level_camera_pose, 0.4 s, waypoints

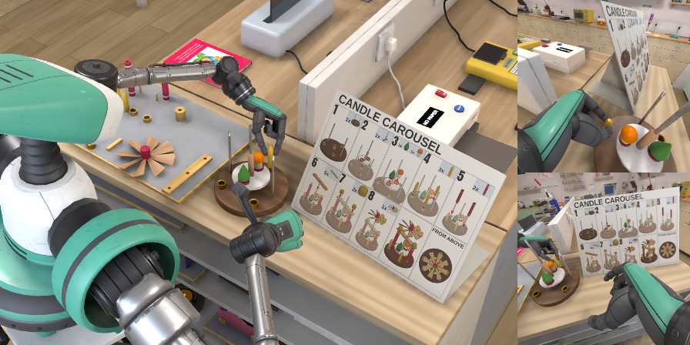R 19 1154 1093, -27 74 61, 91 -1 42, 51, tips 15 1 124, 15 92 126, 6 44 74, -10 40 66, -21 39 60. L 24 1198 1384, 3 76 -65, -100 -2 -7, 3, tips 16 -32 124, 16 -55 126, 7 -45 63, -10 -42 56, -22 -42 51. Base. Camera 1277, 0 68 74, 100 1 0
R505788523473574561591499542051t500500500i500500500m500500500r500500500l500500500 L506799596503576435400498493003t500500500i500500500m500500500r500500500l500500500 B500500500

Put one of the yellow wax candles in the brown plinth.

Rr500499500l501500500 L506802596503576435400498493000t502476491i505524489m500501501l501500500
